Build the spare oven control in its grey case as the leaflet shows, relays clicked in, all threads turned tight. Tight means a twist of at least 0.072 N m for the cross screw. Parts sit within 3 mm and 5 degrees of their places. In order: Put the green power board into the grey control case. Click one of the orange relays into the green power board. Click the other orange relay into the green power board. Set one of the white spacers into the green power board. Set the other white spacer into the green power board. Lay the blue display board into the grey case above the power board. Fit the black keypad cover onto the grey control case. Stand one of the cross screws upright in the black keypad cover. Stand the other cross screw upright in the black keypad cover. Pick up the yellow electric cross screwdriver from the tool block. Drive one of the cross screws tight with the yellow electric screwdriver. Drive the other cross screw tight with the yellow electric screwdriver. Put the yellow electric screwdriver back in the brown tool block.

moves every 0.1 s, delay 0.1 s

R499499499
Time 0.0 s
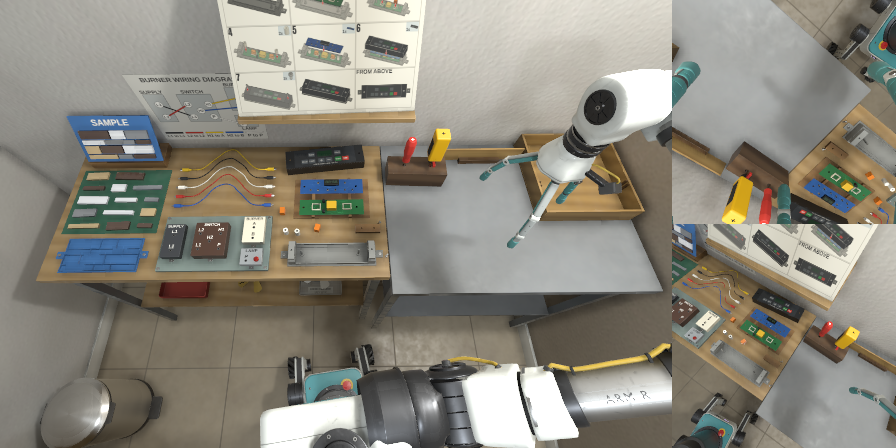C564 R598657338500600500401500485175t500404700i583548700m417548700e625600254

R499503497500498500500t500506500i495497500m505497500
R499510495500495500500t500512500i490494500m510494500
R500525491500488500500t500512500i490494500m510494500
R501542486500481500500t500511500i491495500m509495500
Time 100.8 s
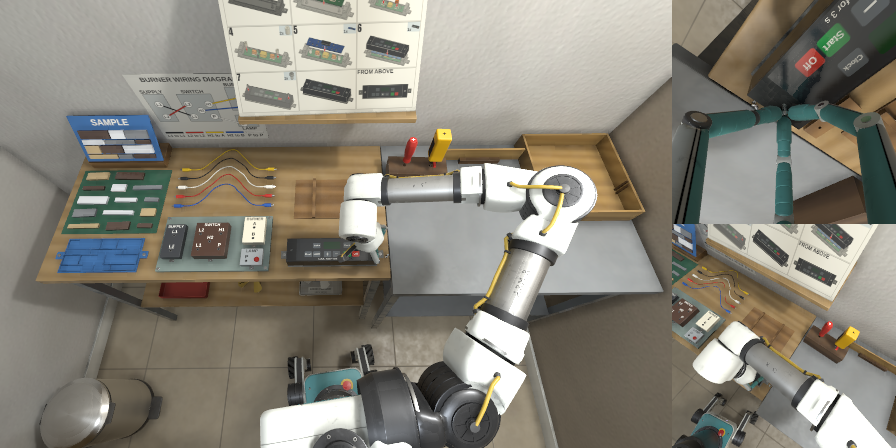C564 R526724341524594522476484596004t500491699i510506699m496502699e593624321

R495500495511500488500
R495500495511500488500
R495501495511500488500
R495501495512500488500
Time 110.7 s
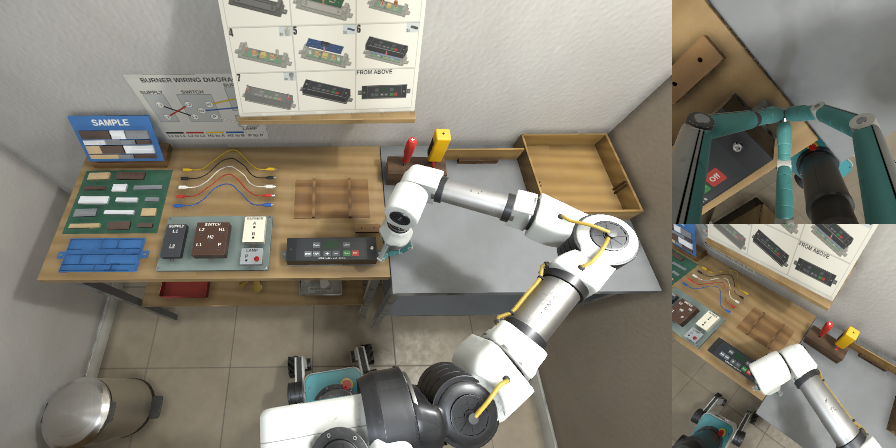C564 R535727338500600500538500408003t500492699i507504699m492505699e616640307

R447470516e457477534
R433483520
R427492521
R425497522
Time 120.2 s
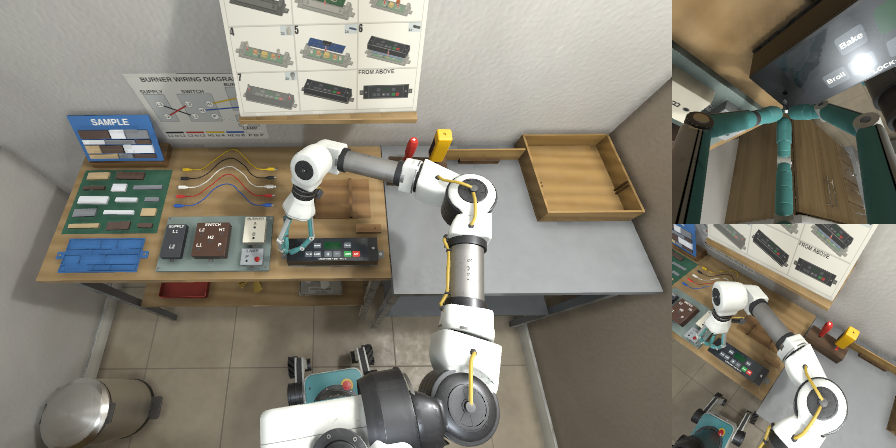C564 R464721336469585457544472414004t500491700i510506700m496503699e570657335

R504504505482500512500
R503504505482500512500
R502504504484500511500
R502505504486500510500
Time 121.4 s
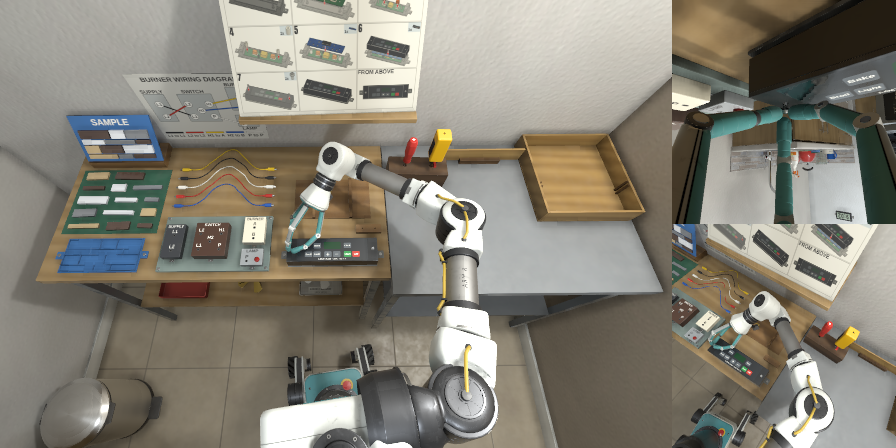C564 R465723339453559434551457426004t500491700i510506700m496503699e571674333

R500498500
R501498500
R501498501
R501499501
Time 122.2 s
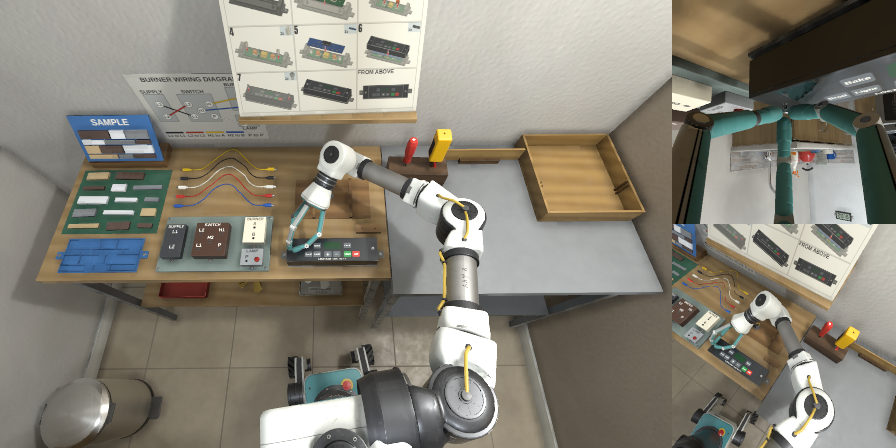C564 R466723339454559434551457426004t500491700i510506700m496503699e571674333

R499500499
hold
R499501498
R499501498
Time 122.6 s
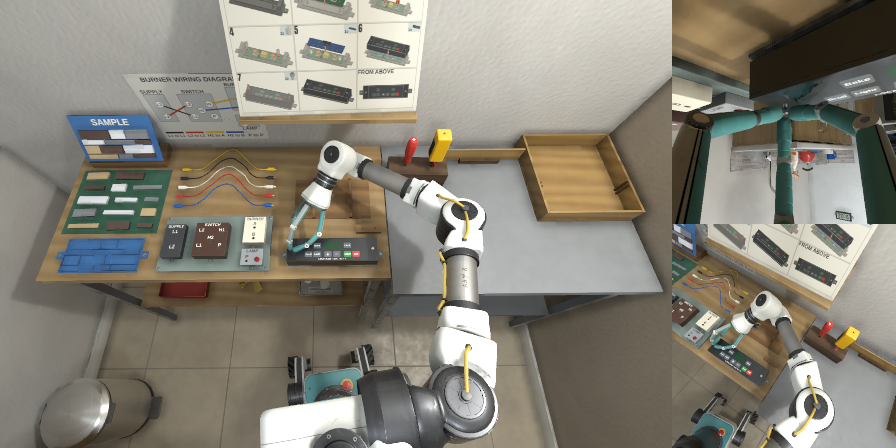C564 R466723340453559434551457426004t500491700i509507700m496503699e571674333

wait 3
Rt500501500i499499500
Rt500499500i500500501
Ri501500500m499501500
Rt500498500i501501500m498501500
Rt500498500i502501499m497502500
Rt500497500i503501500m497502500
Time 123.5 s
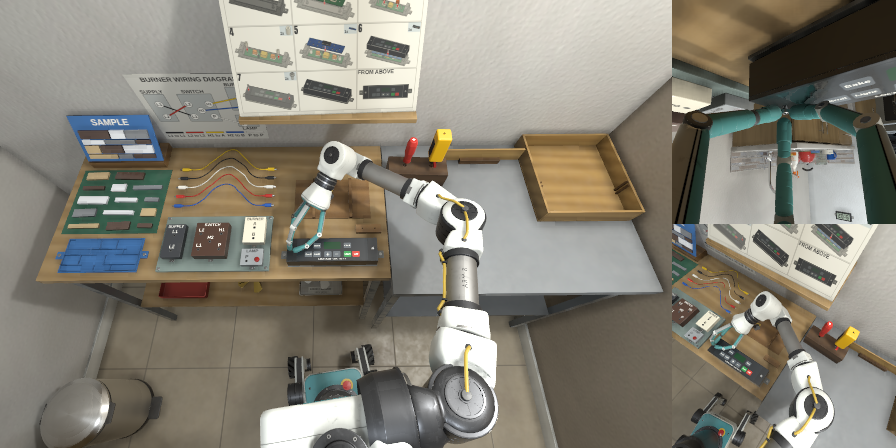C564 R466724339453559434551457426006t500490700i511507700m495503699e571674333

Rt500495500i504502500m494503501
Ri501500500m494503501
Rt500496500
Rt500496500
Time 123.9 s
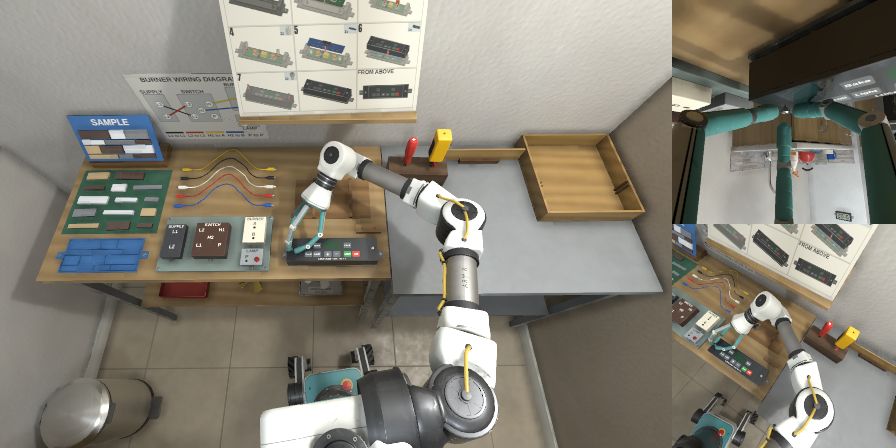C564 R466724339453559434551457426015t500487699i514509700m489506699e571674333

R499499500
R499497500t500496501
R500494500
R500491501
R501490500t500500501
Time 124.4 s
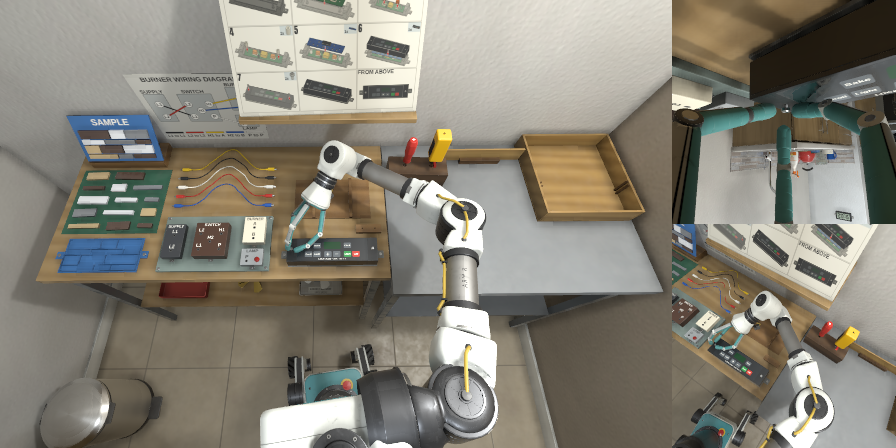C564 R466723340453559434551457426019t500483700i513508700m487507700e571674333

Rt500502500
R500496499
hold
hold
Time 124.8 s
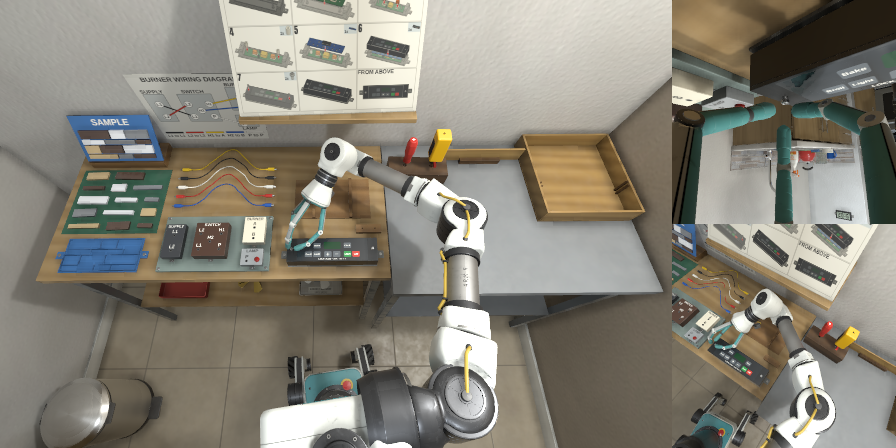C564 R466721340453559434551457426018t500484700i513508700m487507700e571673333

hold
R499492497t500498500i502501500m498502500
R499487492500500499500t500493500i507504500m493504500
R499485474498502497500t500488500i511506500m488507500e515491497
R500487454497504495500t500485500i514508500m486508500
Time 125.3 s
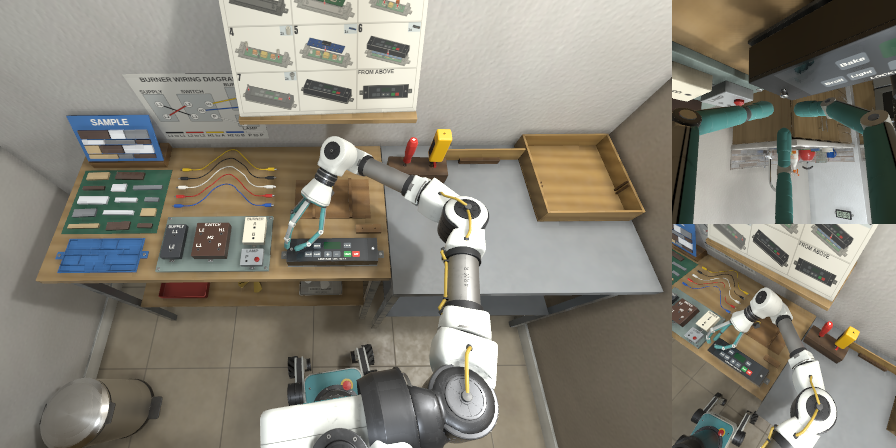C564 R466718339454559434551457426028t500479700i518511700m483510700e571672333

R500480442495506493500t500484500i514508500m486508500
R500468440494507492500
R500451451494507492500m495503500
R499438463494507492500
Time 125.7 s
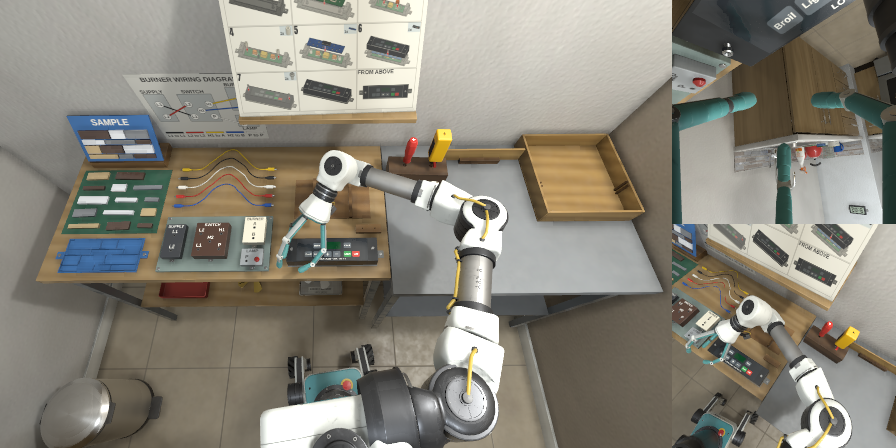C564 R466711321454559434542449425064t500461700i533519700m467519700e580668331

R500429472494507492500
R501427477494507492500e507461499
R510429484496507490500e510456496
R521435494498508488500
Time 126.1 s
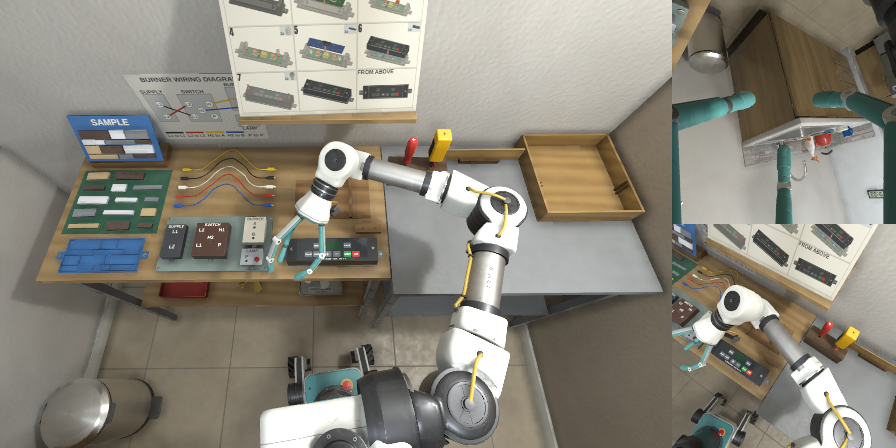C564 R467689312454560434531441425065t500461700i533520700m466520700e584657331

R537453509501508486500
R550472523504508485500
R559487533506508484500
R562494537507508484500
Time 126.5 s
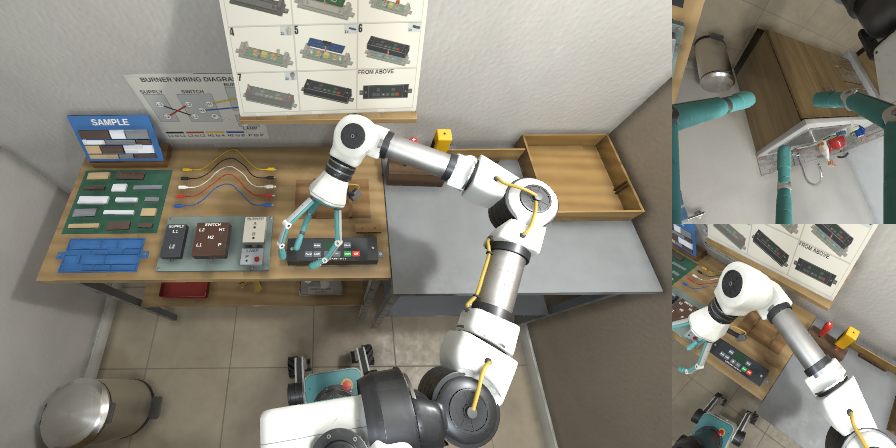C564 R480674317458568440514439422065t500461700i534520700m466520700e590644328

R563496537508509484500
R562497537509509484500e526481480
R562497537509509484500
R562497537509509485500
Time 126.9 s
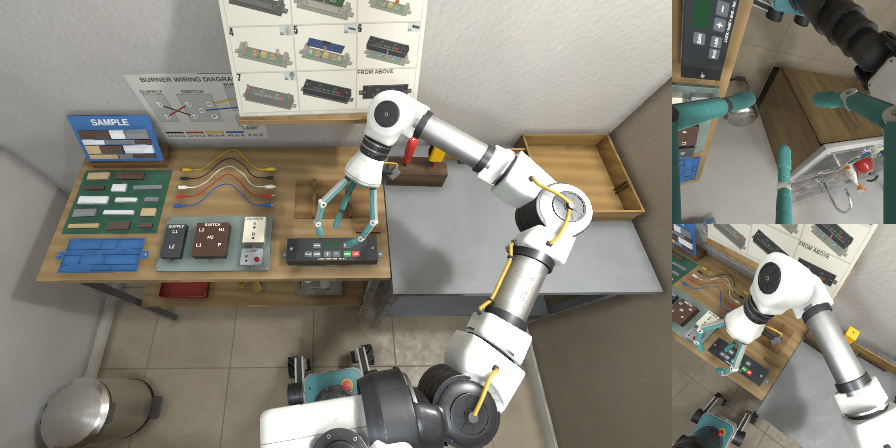C564 R504675332466581452492447416065t500461700i534520700m466520700e601636320

R562497537510509485500
R562497537510510485500
R562497537510510485500
R561497537511510486500e515491484
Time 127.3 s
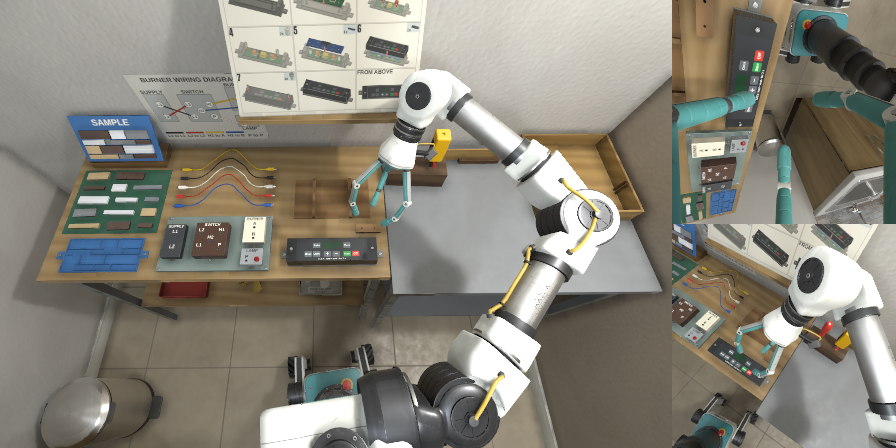C564 R525675346475590465475459412065t500461700i534520700m466520700e607633314

R562498537511510487500e514490484
R562498537511511487500
R562497536512511487500
R561498536512511488500
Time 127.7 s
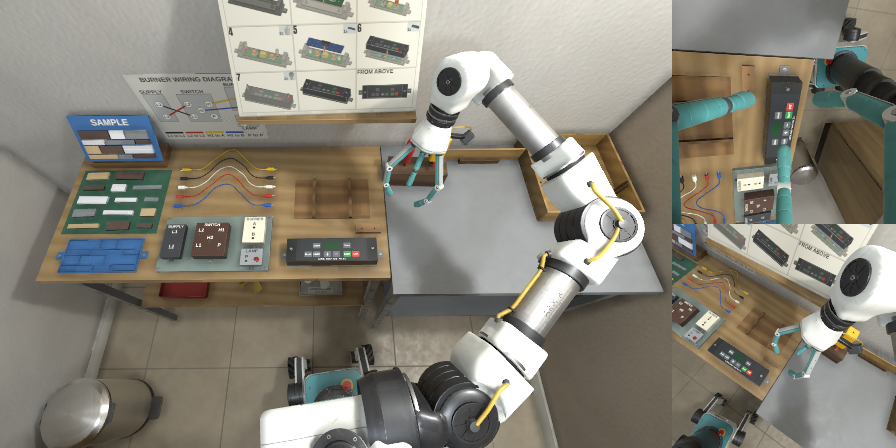C564 R544674358484596477461472412065t500461700i534520700m466520700e611629310

R561498536512511488500
R561499537512512489500
R556499543512512490500
R547499549511512491500e494494504
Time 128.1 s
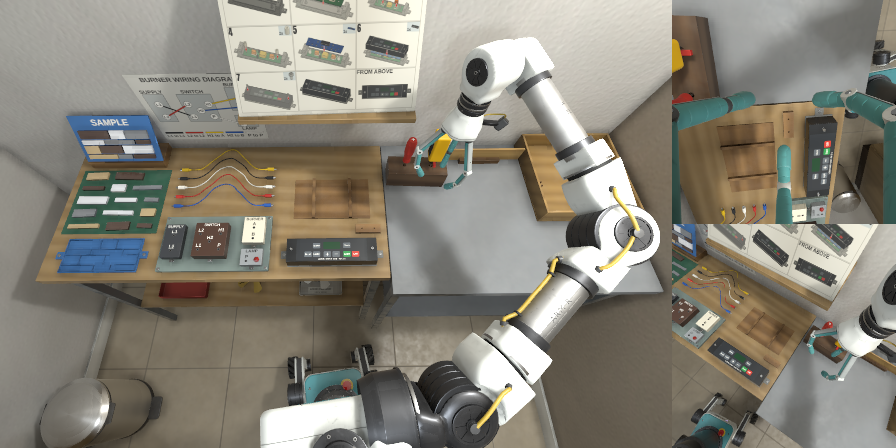C564 R565674372494599491447489416065t500461700i534520700m466520700e614628306

R530501559507512494500e477493520
R514502567504512496500e459491534
R503503570502511498500
R498502567501510498500
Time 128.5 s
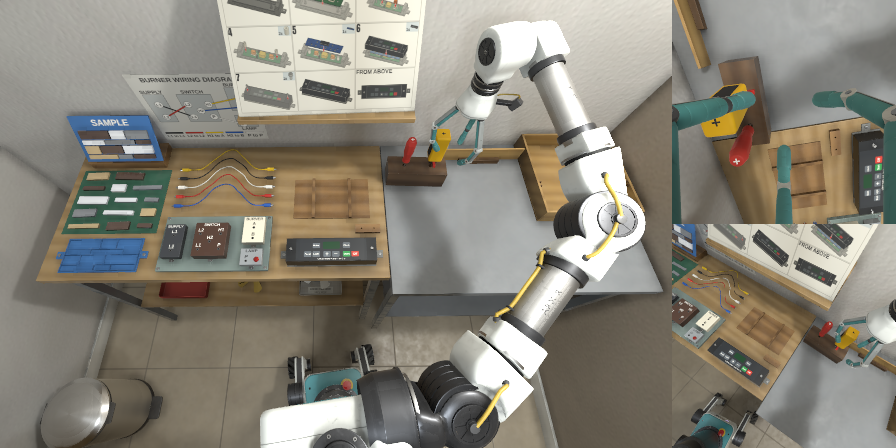C564 R576675393499600498435498424065t500461700i534520700m466520700e608626311

R497501552501508499500
R497500536501506499500
R497500518
R498499507
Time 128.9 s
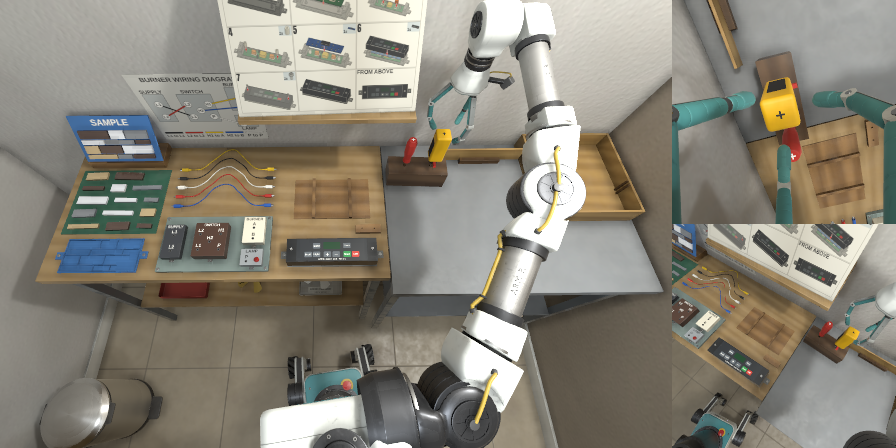C564 R576676409500600498429499430065t500461700i534520700m466520700e589625323

hold
R499499499501500500500
hold
hold
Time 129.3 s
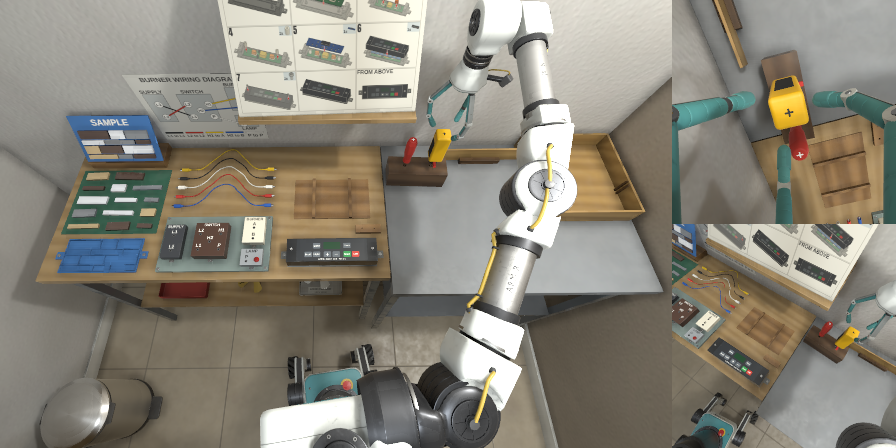C564 R576676411500600499428500430065t500461700i534520700m466520700e586626325

R498503496501501500500
R497509495
R497522495501501500500
R497533496501501500500
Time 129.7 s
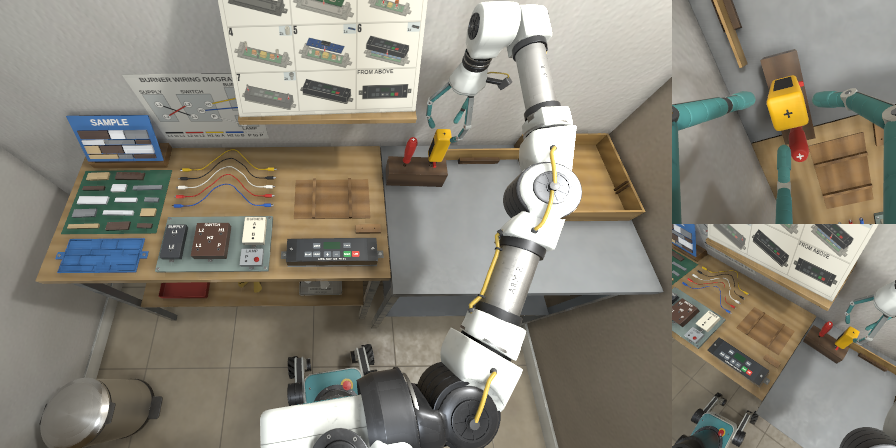C564 R576678410500600500428500431065t500461700i534520700m466520700e588626324

R498542498
R499545498
R500544498
R499541498
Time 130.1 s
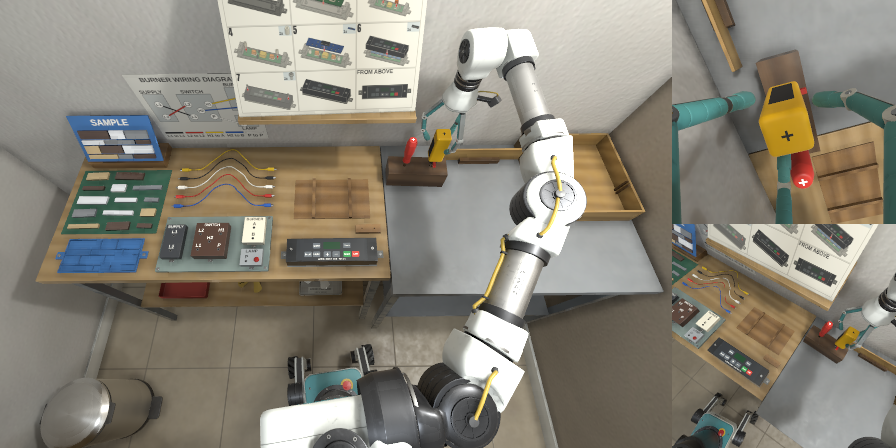C564 R575692410500600500427501431065t500461700i534520700m466520700e593632323

R499533498
R499523498
R499512498
hold
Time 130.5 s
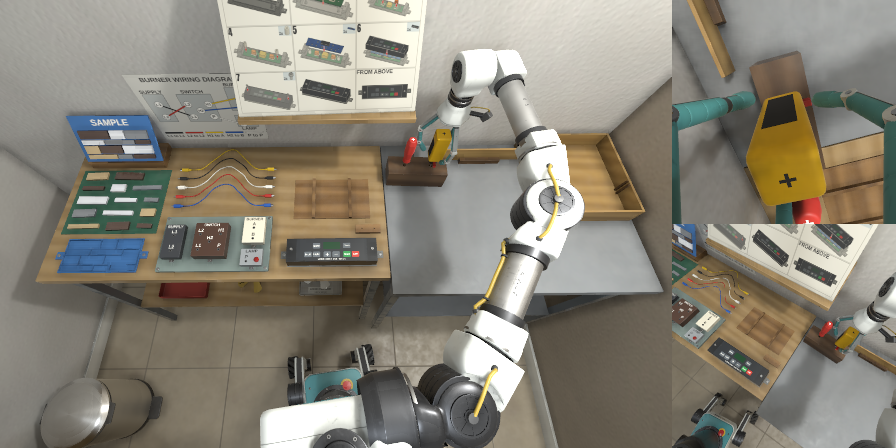C564 R575703410500600500427500431065t500461700i534520700m466520700e596637322

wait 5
R499498498
hold
hold
Rt500506500i495497500m505497500
Rt500512500i490494500m510494500
Rt500513500i489493500m511494500
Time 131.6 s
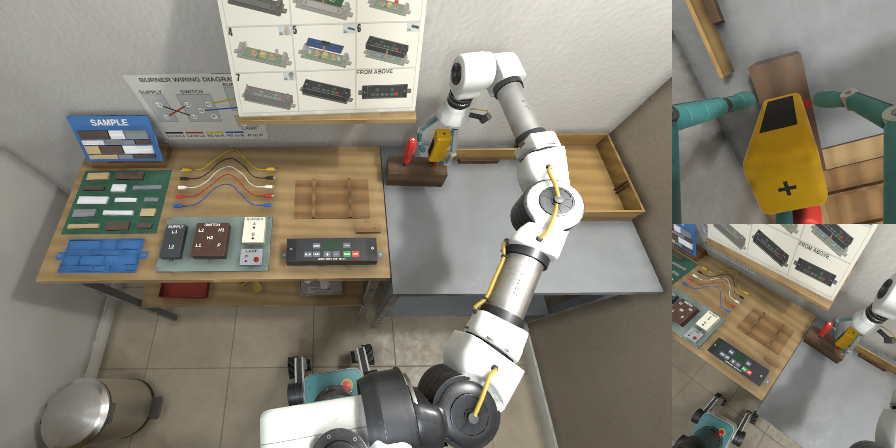C564 R575704410500600501427500431059t500464700i531518700m469518700e596638322

Rt500512500i490494500m511494500
Rt500508497i491494497m509494497
Rt500521492i475485489m525485489
Rt500533487i461476481m539476481
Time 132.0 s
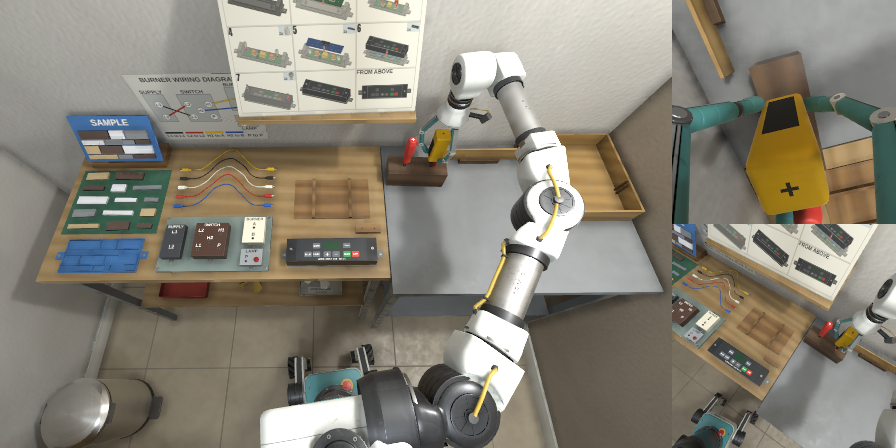C564 R575704410500600501427501431044t500471701i524515700m475515700e596638322

Rt500534487i460476481m540476481
R499493498t500533488m539476482
R499485498m538475482
R499473498t500532489i462474481
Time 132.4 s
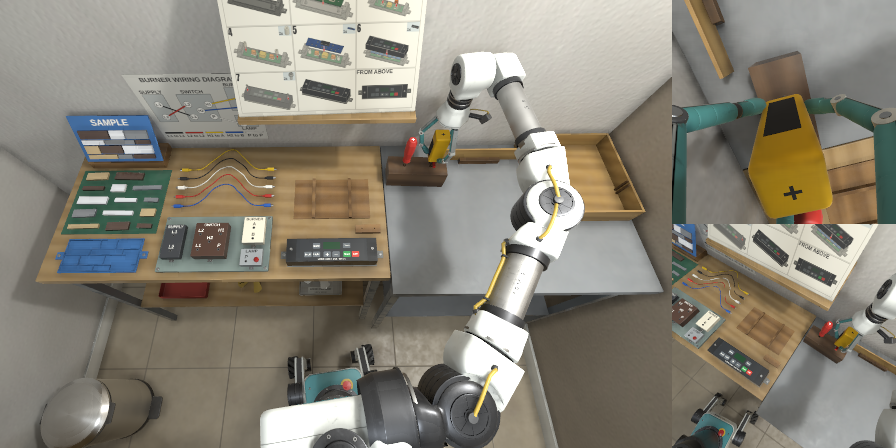C564 R575704410500600500427500431041t500473698i522515699m477515699e596638322

R498462498
R498452496
R498446493
R499451479
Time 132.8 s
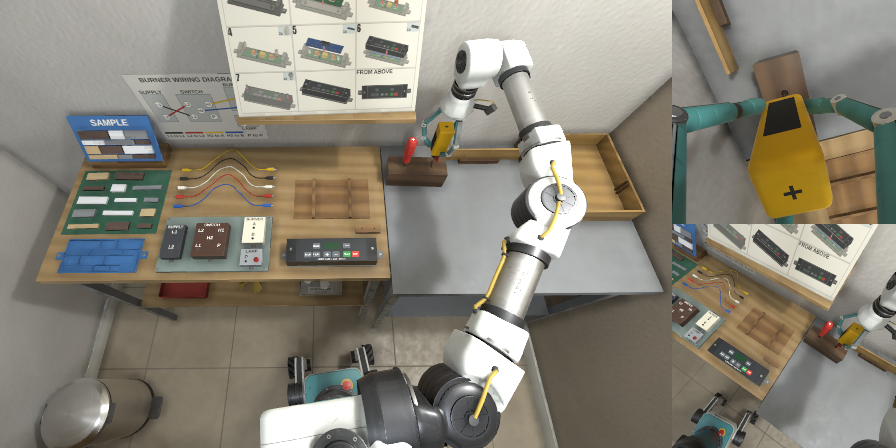C564 R575692410500600501427500431041t500473698i523515699m477515699e594632322

R499465457
R497480439m538474481e549494462
R489488429e551498458
R476492429
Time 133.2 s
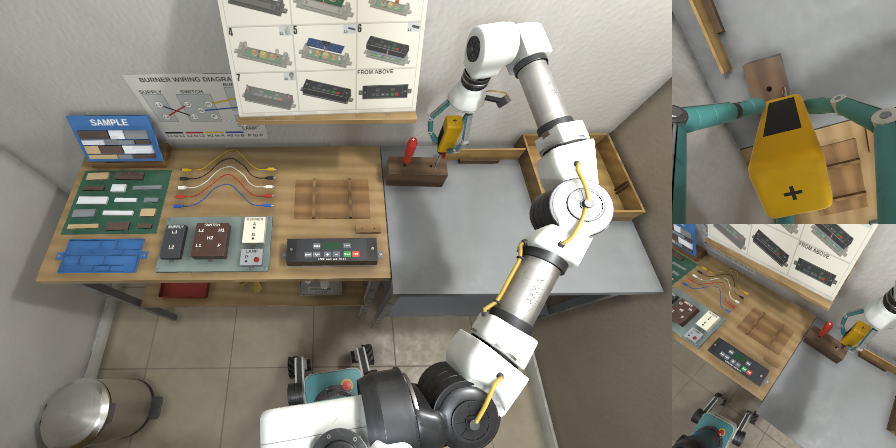C564 R575682399501600501427501431041t500473698i523515699m477515699e603628315

R460495434
R448497440498500501500
R442497443
R441498444
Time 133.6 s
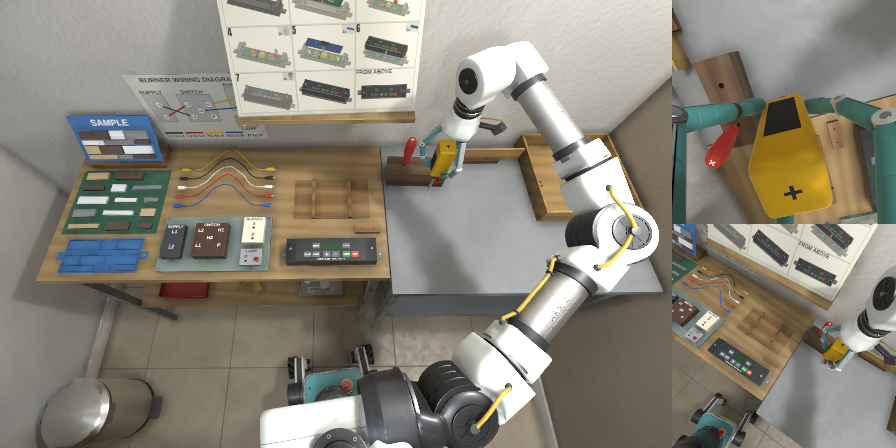C564 R565680378500600502427501431041t500473698i523515699m477515699e613628306

R441498444i462474481m537473481
R441498445e496494502
R441498445e493491504
R444503447
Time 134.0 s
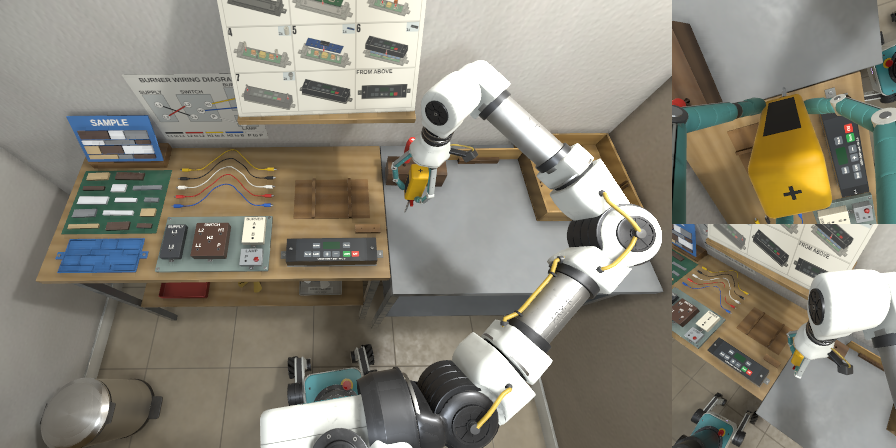C564 R546680360500600501427501431041t500473698i522515699m477514699e613627306

R449513451
R459521460
R471523472
R483517483499500501500
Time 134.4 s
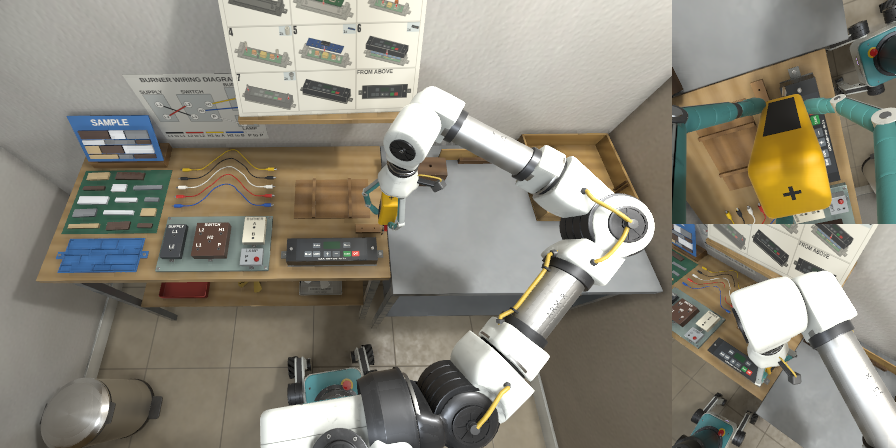C564 R528685343500600501427501431041t500473698i522515699m477514699e609625310

R492510491t500532489i463473481
R497503496
hold
hold
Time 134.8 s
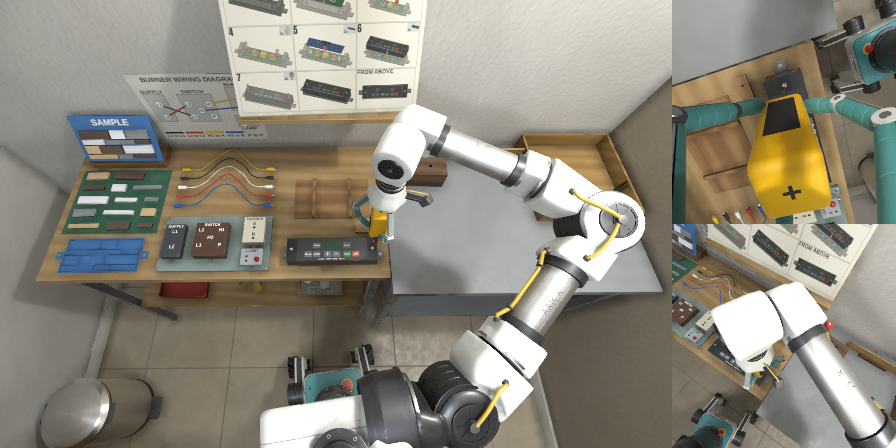C564 R525689340500600500427500431041t500472698i523514699m477514699e608626311

R499501499
R498504499
R498507499
R498507498
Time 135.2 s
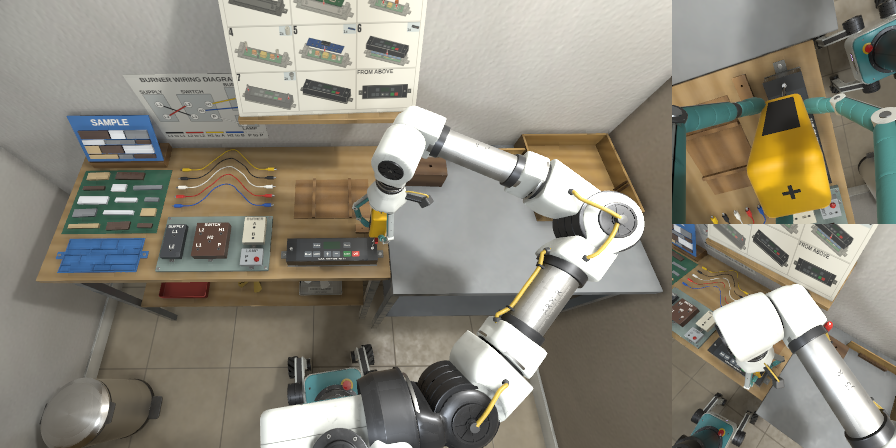C564 R525690340500600500427499431041t500472698i523514699m477514699e608626311

R499506498
R499504498
R499503499i463473481m537473482
R499503499
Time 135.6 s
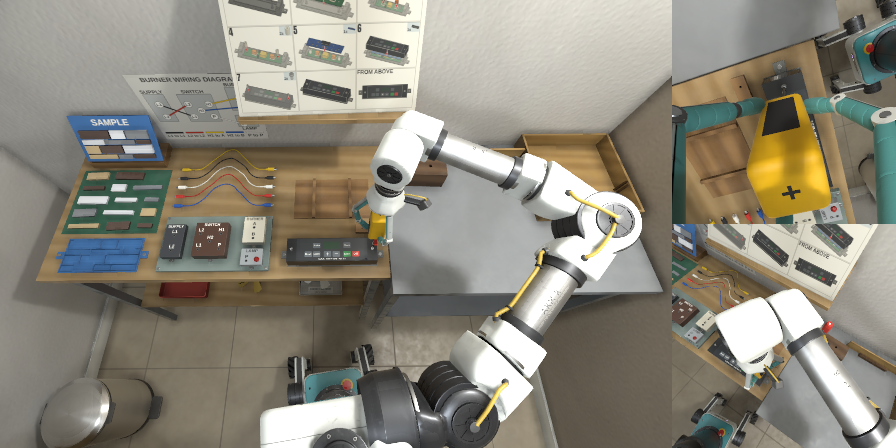C564 R525693340500600500427499431041t500472698i523514699m477514699e609628311

hold
R500502499
R501502499
R501503498
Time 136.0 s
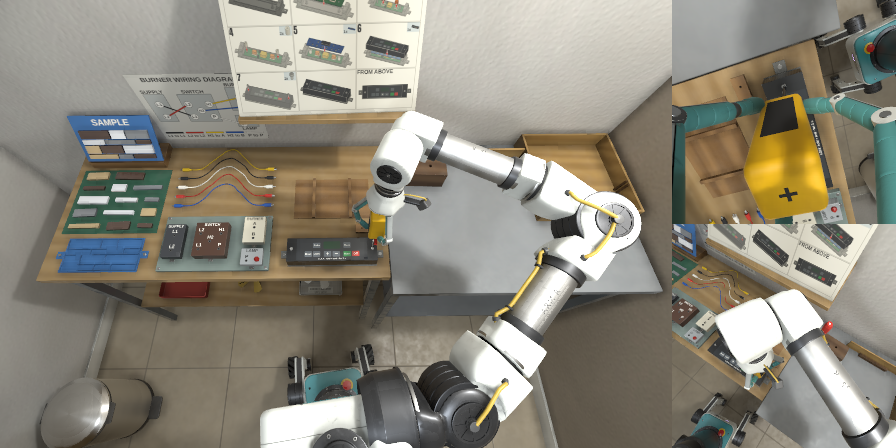C564 R525693340499600500427500431041t500472698i522513698m477513699e609628311

R500503497
R498503497
hold
R497503499
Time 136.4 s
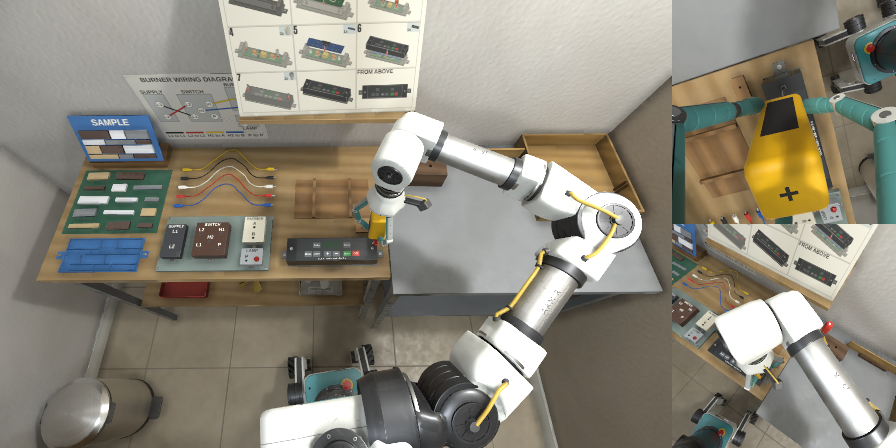C564 R525693340499600500427500431041t500471698i522513698m477513699e609628311

R498503500
hold
R499503501i465473482m537473481
R500503500
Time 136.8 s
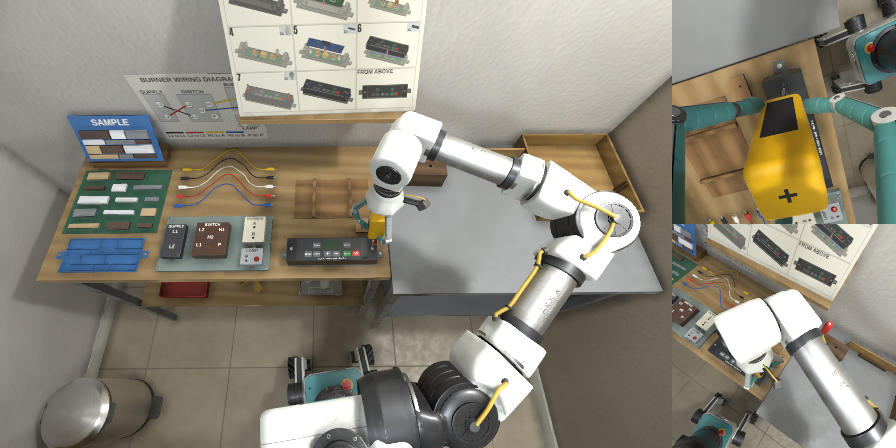C564 R525693340500600500427500431041t500471698i522513698m477513699e608628312

R501503500
hold
R501503498
R499503497t500533490m536474483
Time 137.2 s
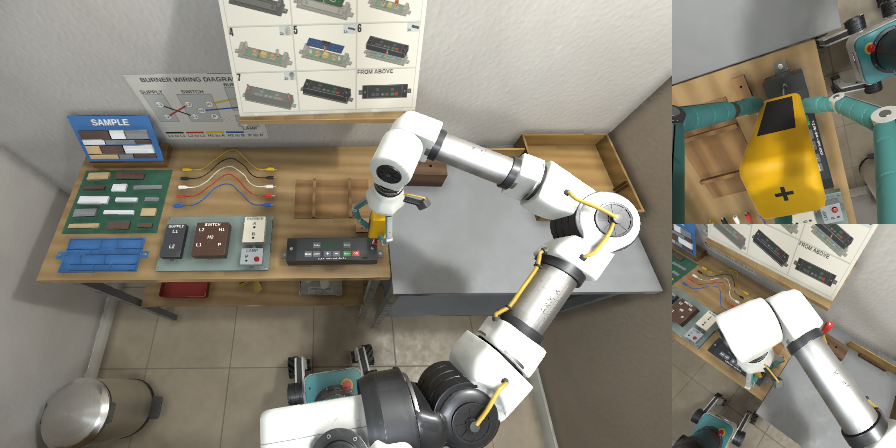C564 R525693341500600500427500431041t500471698i523512698m477512698e608628312

hold
hold
hold
hold
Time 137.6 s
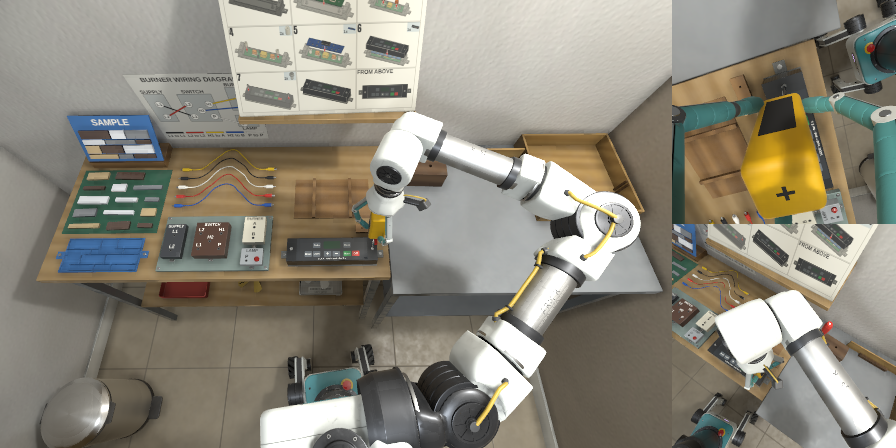C564 R525693340500600500427500431041t500471698i523512698m477512698e609628312

hold
R500503499
Ri465475483m535473483
hold
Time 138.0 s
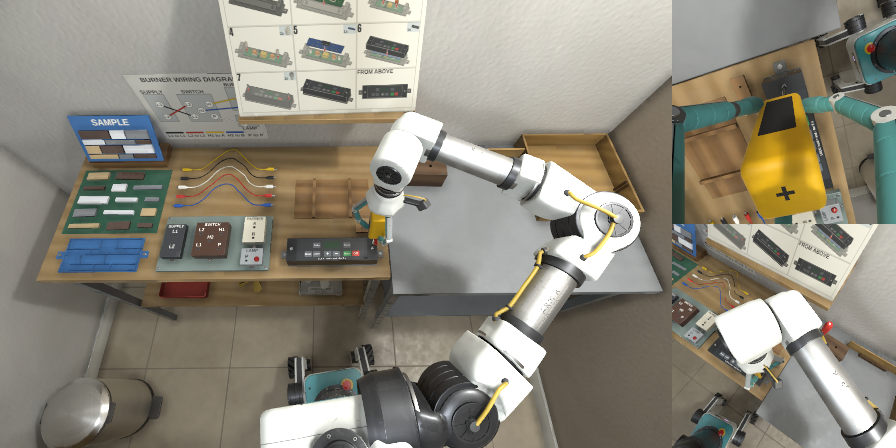C564 R525694340500600500427500431041t500471698i523512698m477512698e609628312

R499503499
hold
R499504498
hold
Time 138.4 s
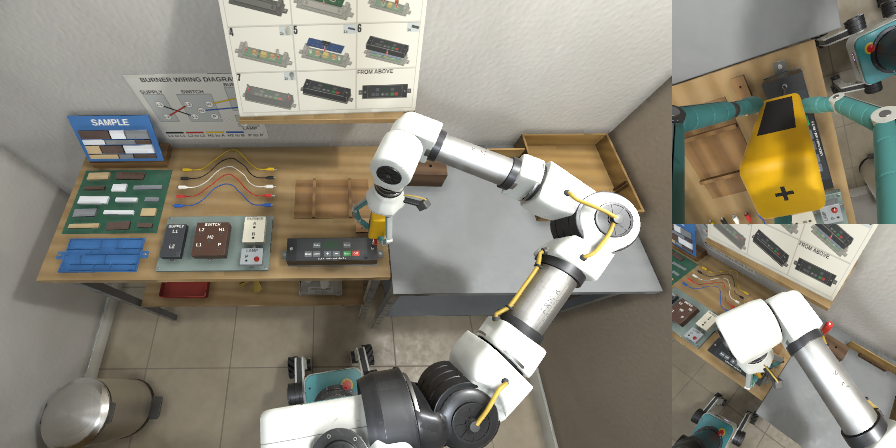C564 R525694340500600500427500431041t500470698i522512698m477512698e609628312

hold
hold
hold
hold
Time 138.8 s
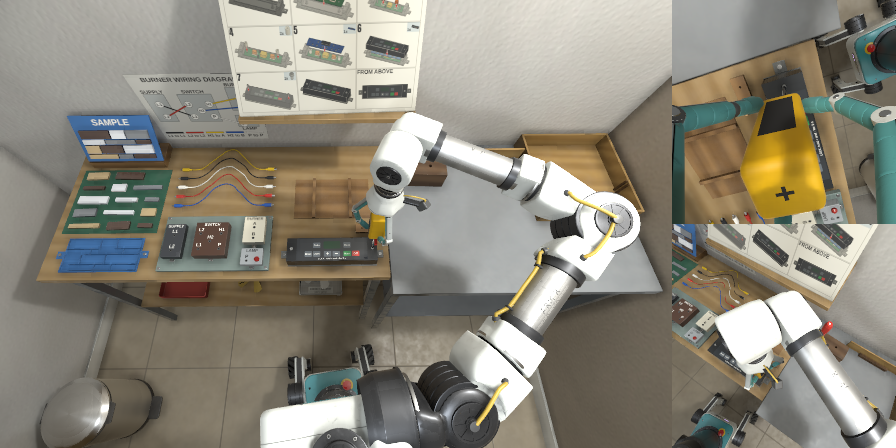C564 R525694340500600500427500431041t500470698i522512698m477512698e609628312

hold
hold
hold
hold
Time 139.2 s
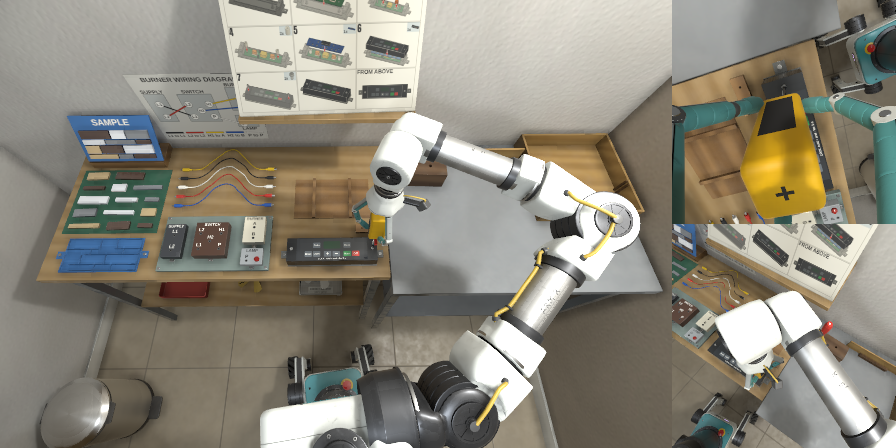C564 R525694340500600500427500431041t500470698i522512698m477512698e609628312

hold
Ri466474483m535474482
hold
hold
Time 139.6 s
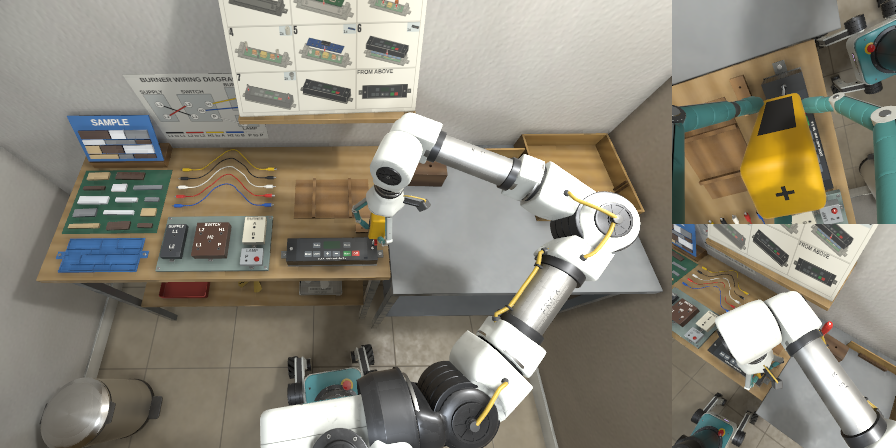C564 R525694340500600500427500431041t500470698i523512698m477512698e609628312

hold
hold
R499502499
hold
